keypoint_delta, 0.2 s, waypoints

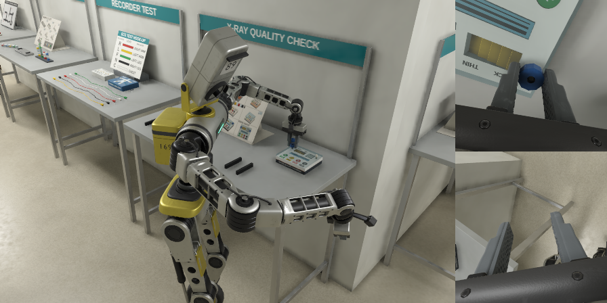R 383 839 971, 28 85 44, -20 50 -84, 44. L 332 922 1707, 0 100 0, -82 0 57, 27. Base. Camera 984, 0 49 87, 100 0 0

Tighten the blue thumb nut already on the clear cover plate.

R499500500499502495501498502 L500500500527500490474500510 B500500500
